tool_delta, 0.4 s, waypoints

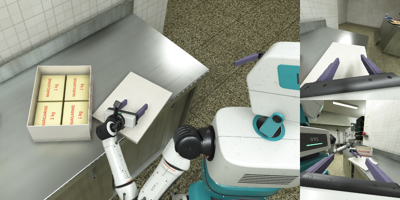R 485 897 820, -92 7 -40, -39 14 91, 128. L 29 1073 753, 41 46 79, 91 -22 -34, 88. Camera 2042, 7 81 59, 100 -9 0

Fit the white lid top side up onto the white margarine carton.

R500500500 L487515411483532456458
